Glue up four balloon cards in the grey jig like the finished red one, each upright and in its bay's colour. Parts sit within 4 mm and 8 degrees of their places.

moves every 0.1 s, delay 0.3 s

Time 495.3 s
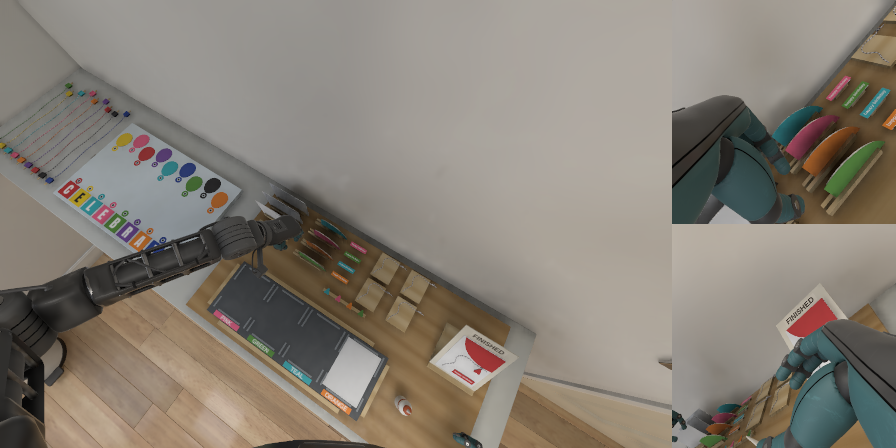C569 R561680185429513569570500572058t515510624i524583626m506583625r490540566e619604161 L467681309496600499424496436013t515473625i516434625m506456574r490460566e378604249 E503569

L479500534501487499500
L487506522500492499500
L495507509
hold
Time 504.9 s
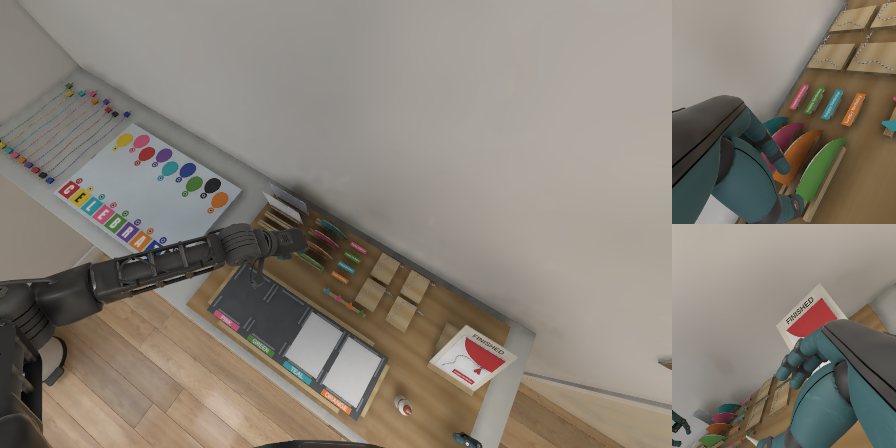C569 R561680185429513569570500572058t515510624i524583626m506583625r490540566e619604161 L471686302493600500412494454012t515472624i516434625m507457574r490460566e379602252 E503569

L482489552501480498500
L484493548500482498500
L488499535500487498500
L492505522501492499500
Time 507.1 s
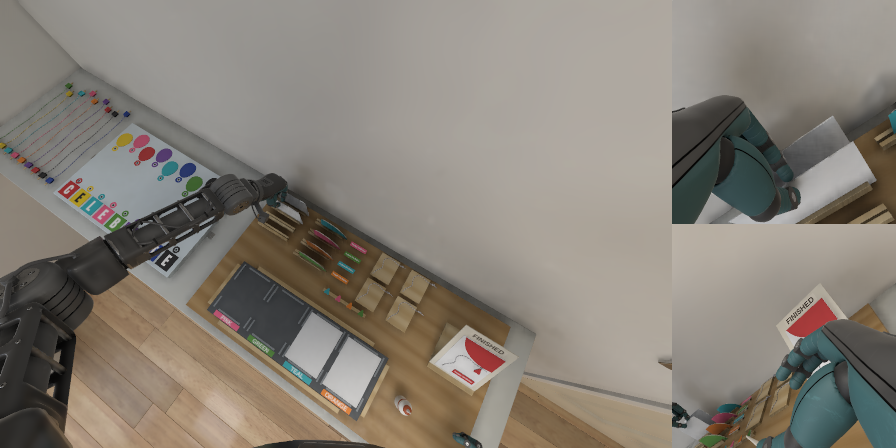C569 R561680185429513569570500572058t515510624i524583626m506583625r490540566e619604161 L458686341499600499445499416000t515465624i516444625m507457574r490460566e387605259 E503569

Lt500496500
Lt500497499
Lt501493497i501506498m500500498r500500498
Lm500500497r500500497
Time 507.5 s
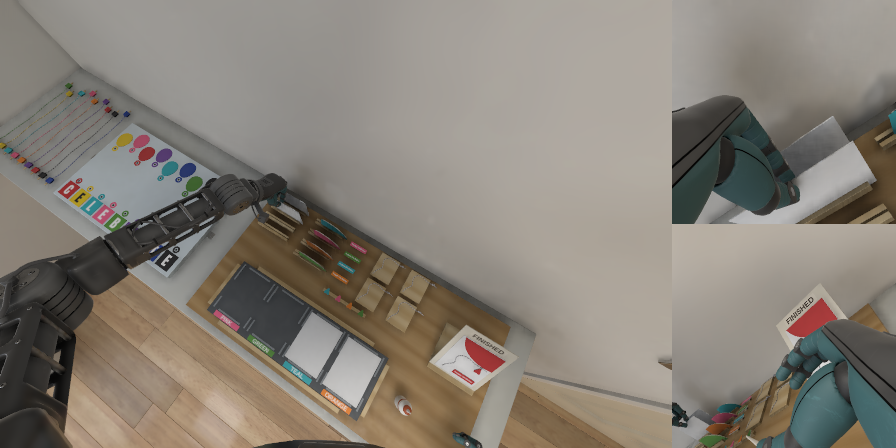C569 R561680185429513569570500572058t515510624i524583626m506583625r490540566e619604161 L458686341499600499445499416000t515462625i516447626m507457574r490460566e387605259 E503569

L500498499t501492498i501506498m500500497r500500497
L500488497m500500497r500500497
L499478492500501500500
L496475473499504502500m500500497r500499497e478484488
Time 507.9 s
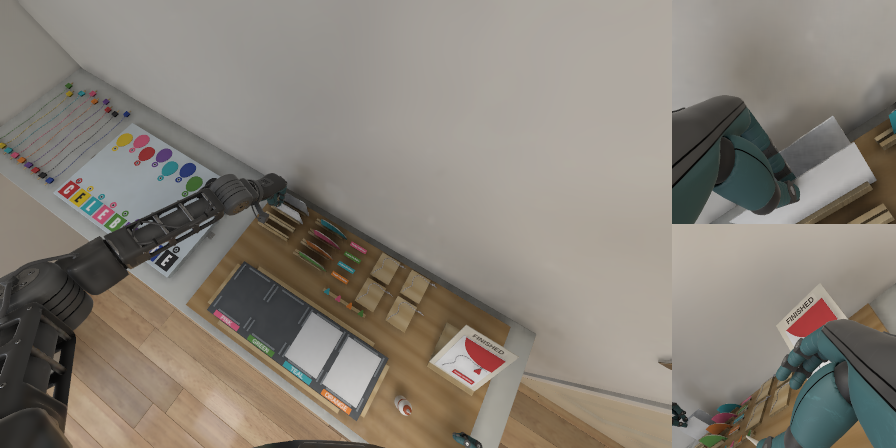C569 R561680185429513569570500572058t515510624i524583626m506583625r490540566e619604161 L458686341499600499445499416000t515462625i517450625m507457572r490460564e387605259 E503569

L495480452499507504500e471481480
L497490441498515508500
L503498442497522511500
L507502447496527514500
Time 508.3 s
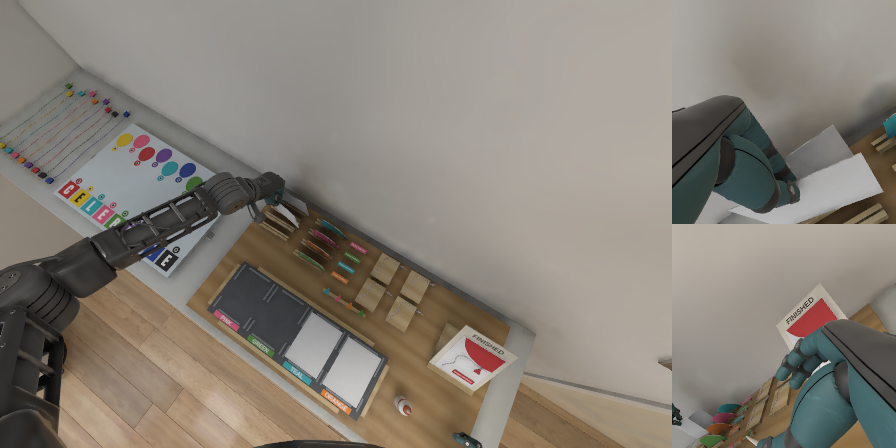C569 R561680185429513569570500572058t515510624i524583626m506583625r490540566e619604161 L458679337499600499444499417000t515462625i517450625m507457569r490459561e383602257 E503569

L508504448496528515500
L508505448496529516500
L508505448496529516500i501504499m500499499
L509505449496530516500
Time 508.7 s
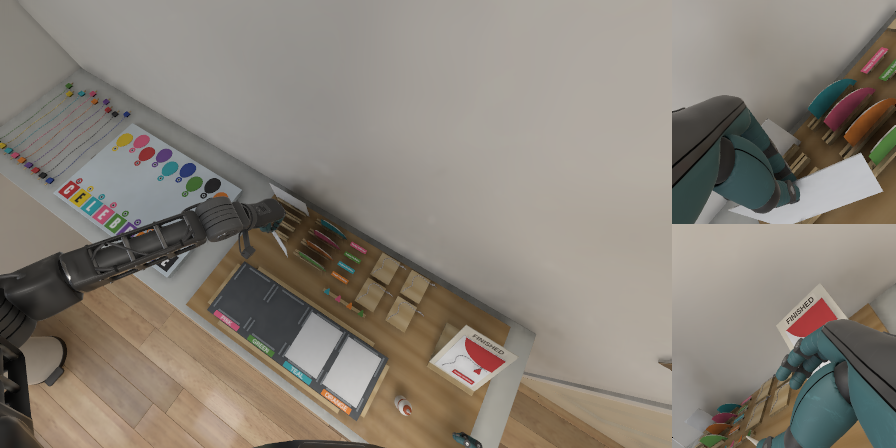C569 R561680185429513569570500572058t515510624i524583626m506583625r490540566e619604161 L457677314484599499425487436000t515462625i517450625m507457567r490459559e375597252 E503569

L508505449496529516500e509503510
L508505448496529516500e511505512
L507505448496529515500e515508513
L507506447495529515500e519512514
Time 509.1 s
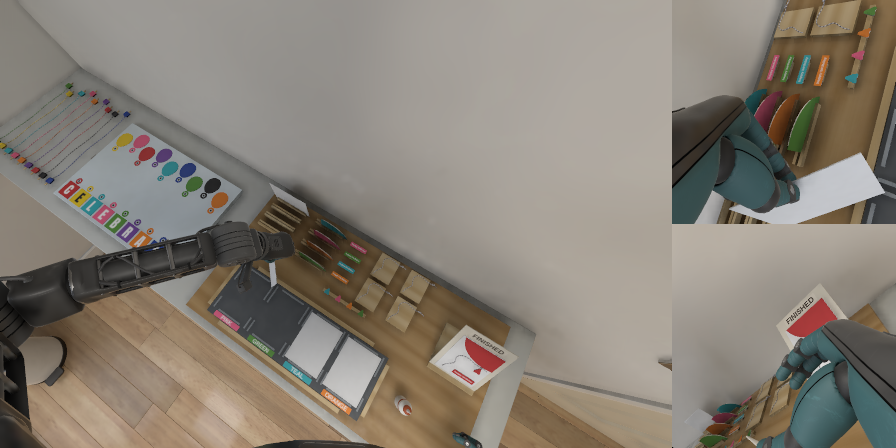C569 R561680185429513569570500572058t515510624i524583626m506583625r490540566e619604161 L460679293463593505410466472000t515461625i517449625m507456566r490459559e376597253 E503569

L507506448496529516500
L507509450497527515500
L506512455497524513500
L504516469497517509500
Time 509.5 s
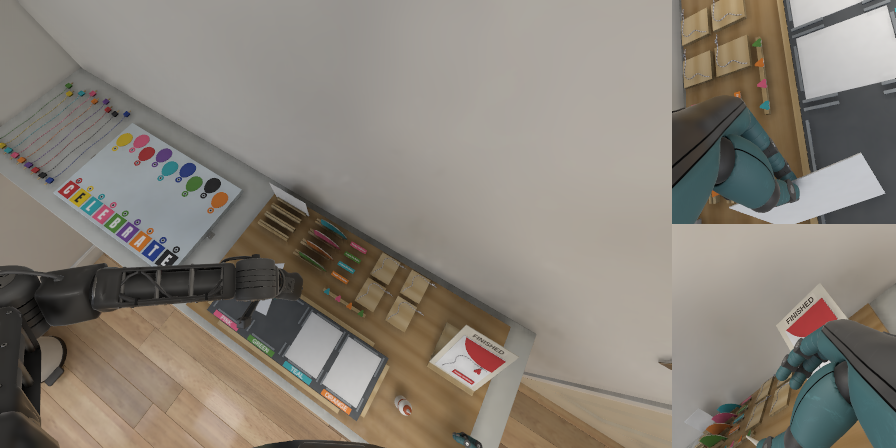C569 R561680185429513569570500572058t515510624i524583626m506583625r490540566e619604161 L462680269447582521419444515000t515461625i517449626m507456566r490459559e384601259 E503569

L502517483498510506500
L500512493
L500505497
hold
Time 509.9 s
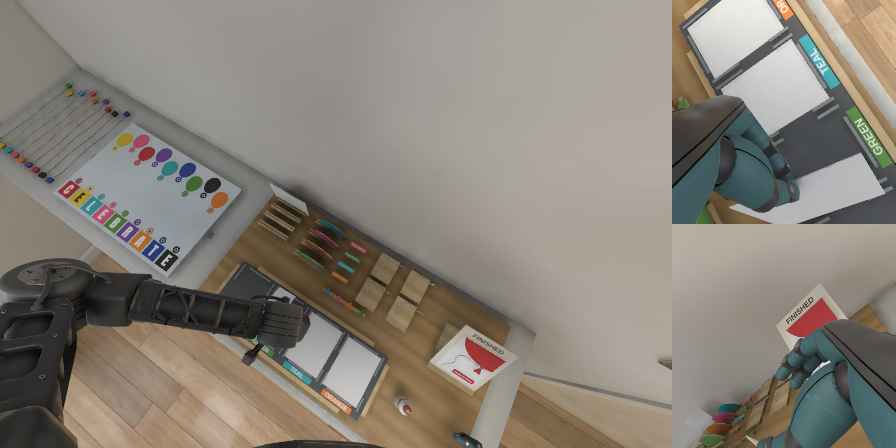C569 R561680185429513569570500572058t515510624i524583626m506583625r490540566e619604161 L463684255444575535436434539000t515461625i517449626m507456566r490459559e392607262 E503569

hold
L500502501502497498500
L499504501504495497500t502492497
L499506501505493497500
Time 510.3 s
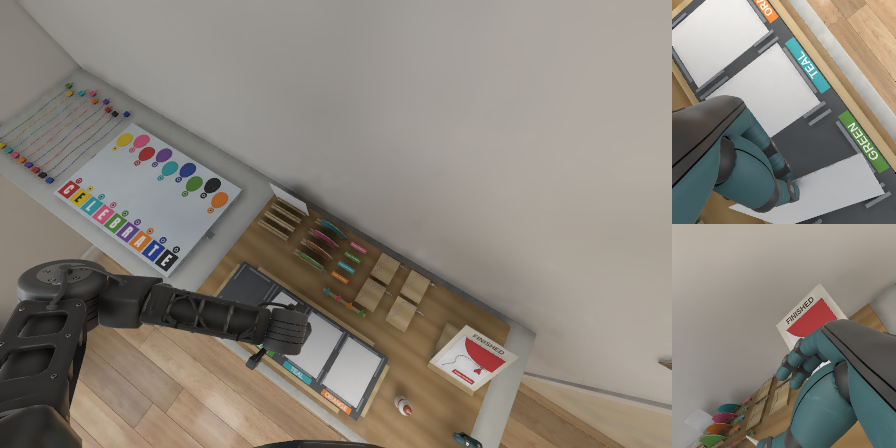C569 R561680185429513569570500572058t515510624i524583626m506583625r490540566e619604161 L463687253443574536439432541000t515461625i517449626m507456566r490459559e394609262 E503569

L499506501505493497500
L498506502504493497500
L497505502504495497500
L497504503503497498500
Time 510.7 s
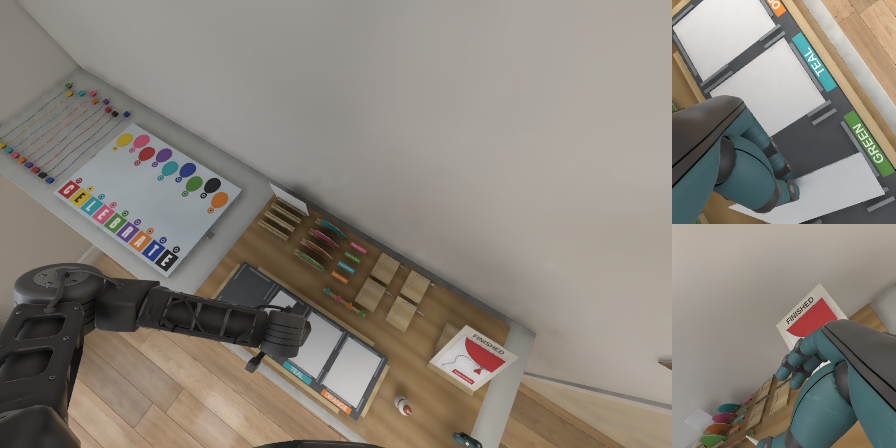C569 R561680185429513569570500572058t515510624i524583626m506583625r490540566e619604161 L463689253443574536435433534000t515461624i517449626m507456566r490459559e392610260 E503569

L497503502
L498501501500499499500
L499500500
hold
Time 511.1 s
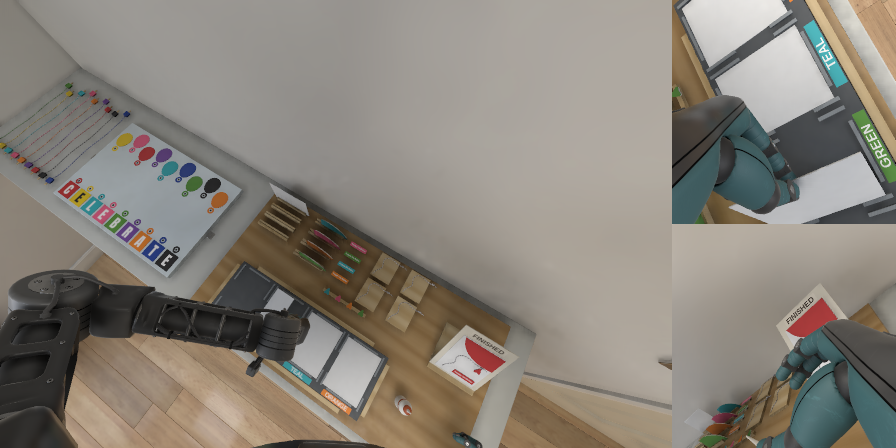C569 R561680185429513569570500572058t515510624i524583626m506583625r490540566e619604161 L462691254443574536430434526000t515461624i517449626m507456566r490459559e390610258 E503569

hold
L499502499498500497500t501494499i500504499
L499503498496500493500t500498500i500501500
L500508497493500489500t500501500i500499500
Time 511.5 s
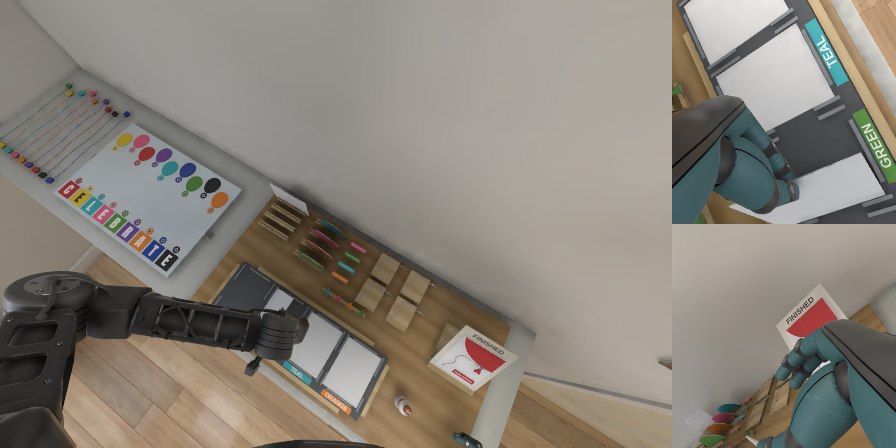C569 R561680185429513569570500572058t515510624i524583626m506583625r490540566e619604161 L462691254444575536429434525000t515460624i517449626m507456566r490459559e389610258 E503569

L501513497491500486500t501503499i500497500
L502518497490500484500t501505500i500496500
L502519497489500483500t501518499i499481499m500501504r500501503
L502519498489500484500t500515500i498483499m500501505r500501505
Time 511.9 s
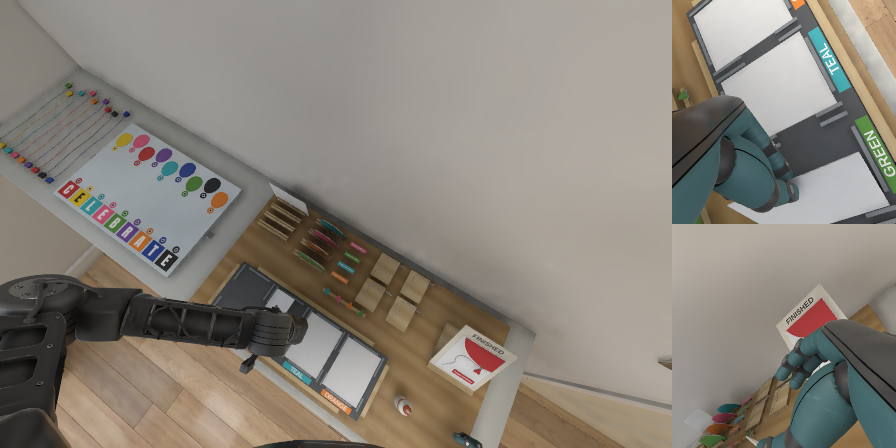C569 R561680185429513569570500572058t515510624i524583626m506583625r490540566e619604161 L462693253450581531424442528000t514461625i517447626m507456566r490459559e386608256 E503569

L502518499490500485500t500509500i499489500m500500502r500501505
L501516500492500487500i499497500m500500502
L501513500494500490500m499500504r500500502e498495502
L503508499497500494500t500499500m500500502
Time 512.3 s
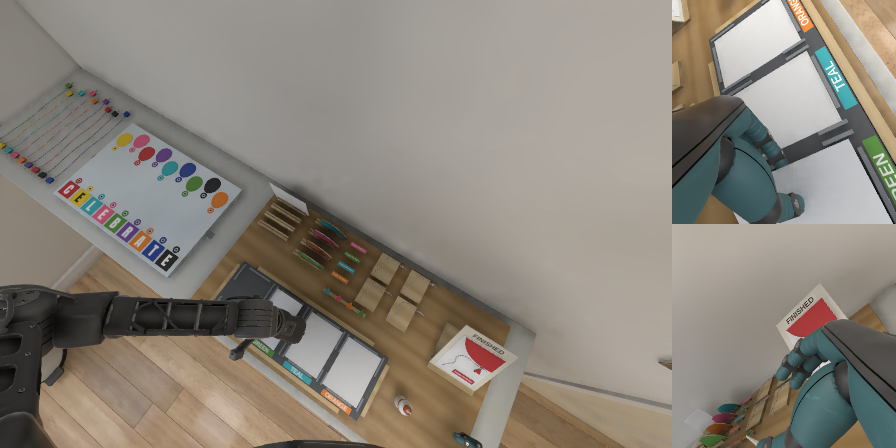C569 R561680185429513569570500572058t515510624i524583626m506583625r490540566e619604161 L464701252469593518413465535016t515475624i516433625m507457570r490460562e380605251 E503569

L505503498499500497500m500500502
L504497497499500498500
L501492498
L500493500
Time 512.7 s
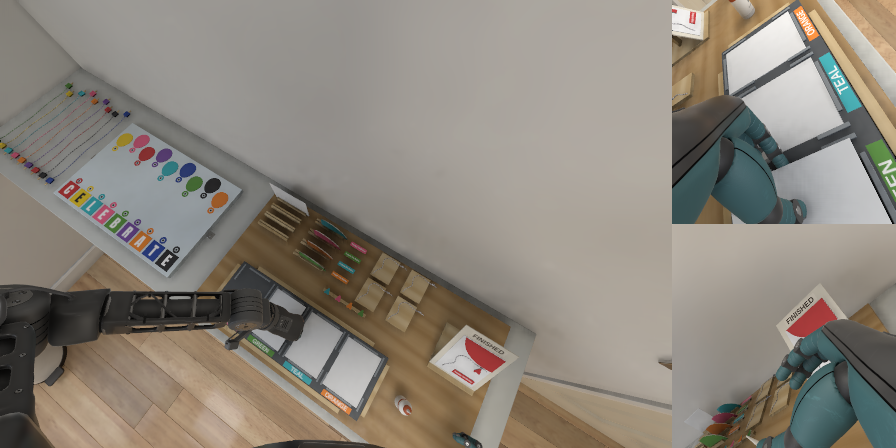C569 R561680185429513569570500572058t515510624i524583626m506583625r490540566e619604161 L465706251483598510409481537019t515477624i515429625m506457573r490460566e379603252 E503569

hold
L500499500
hold
L499499501t500496500i500504500
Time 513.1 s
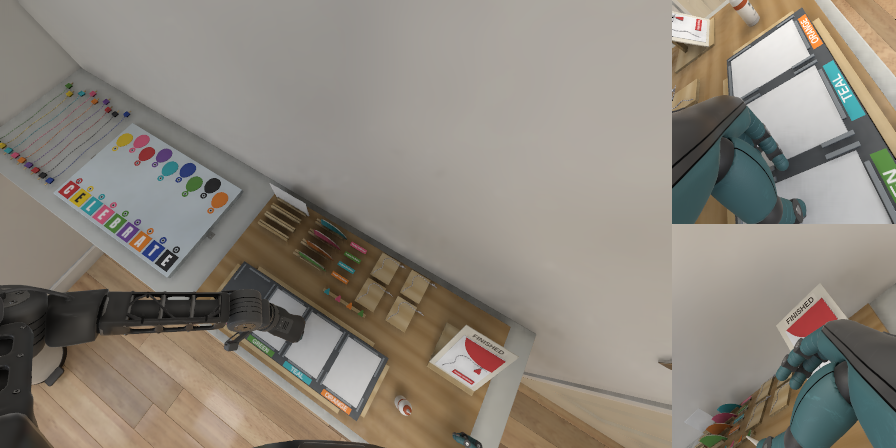C569 R561680185429513569570500572058t515510624i524583626m506583625r490540566e619604161 L466704250485598509409483537019t515477624i515429625m507457574r490460566e378603251 E503569

L500495509500497500500
L499489519500493499500t500499500i500501500
L498485535500486498500t500495499i501505499m500500499r500500499
L498484548500480498500t499500500i500499500m500500501r500500501
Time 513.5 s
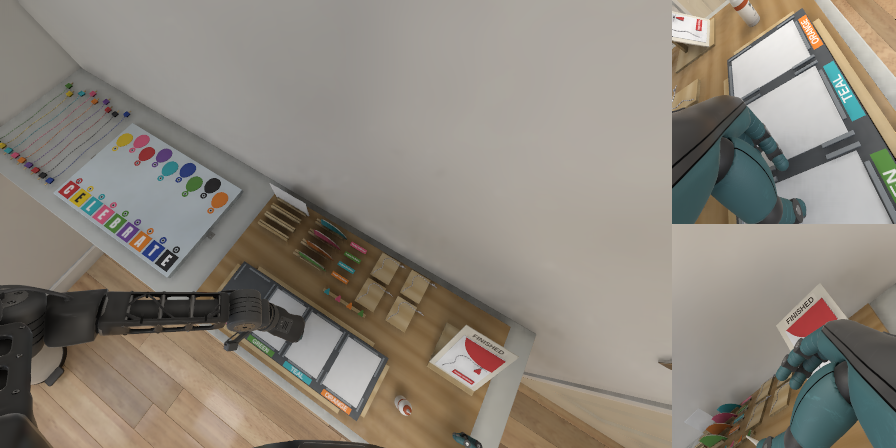C569 R561680185429513569570500572058t515510624i524583626m506583625r490540566e619604161 L466704250485598509409482537017t515476624i515430625m507457574r490460566e378603251 E503569

L498484556501477497500t500497499i500503499m500500499r500500499
L497484557501477497500t500496499i500504499m500500497r500500497
L497485556501477497500
L497485557501477497500t500498500i500502500m500500497r500500497e502494507
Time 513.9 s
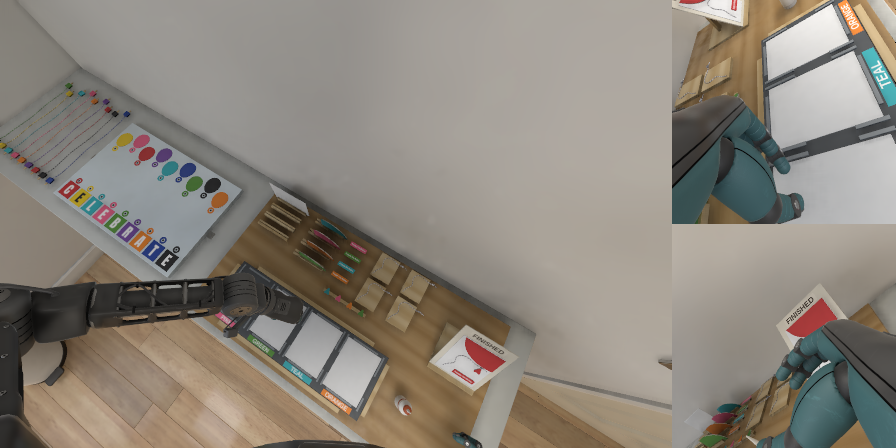C569 R561680185429513569570500572058t515510624i524583626m506583625r490540566e619604161 L466698266485599506403485517012t515472624i516433625m507457574r490460566e376598251 E503569

L498485557500478497500t499504501i499495501m500500503r500500503
L497485557501478497500i499496501m500500502
L498485556501477497500t500504501m500500502
L497485556501477497500m499499502
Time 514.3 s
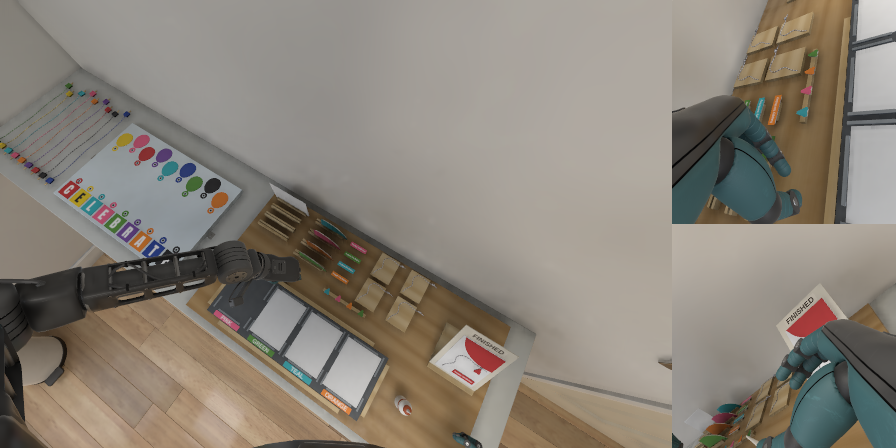C569 R561680185429513569570500572058t515510624i524583626m506583625r490540566e619604161 L465693286488599503401488488006t516468623i516438624m507457570r490460562e376597253 E503569

L497485557501478497500
L497485557501478497500
L497485556501477497500e513502514
L497485555501477497500e515501516
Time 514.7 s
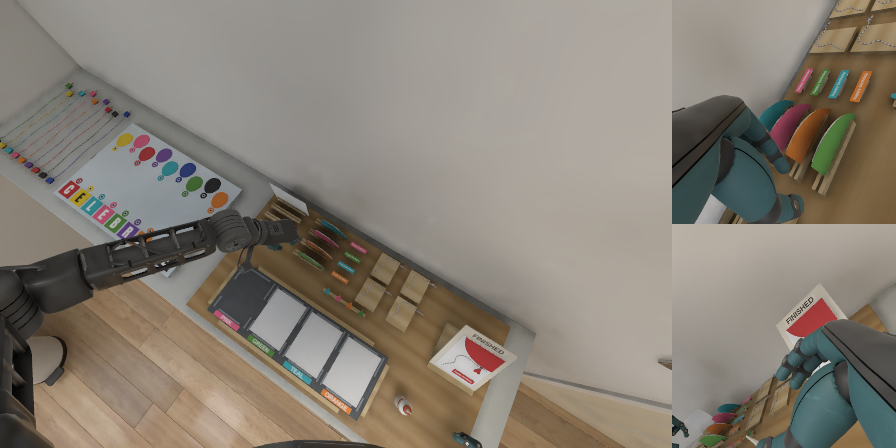C569 R561680185429513569570500572058t515510624i524583626m506583625r490540566e619604161 L464687309492600500410492457013t515473624i515433625m506457573r490460566e379597256 E503569

L497487553501478497500
L498491549501480497500
L499499536501485498500
L499505522501491499500
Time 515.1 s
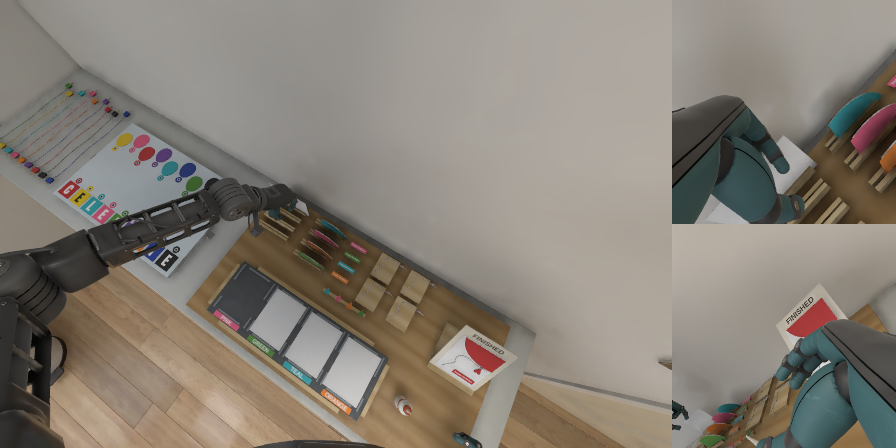C569 R561680185429513569570500572058t515510624i524583626m506583625r490540566e619604161 L464680332496600498428496431013t515473624i515433625m506456574r490460566e384598262 E503569

L499506509
hold
L500500501
hold
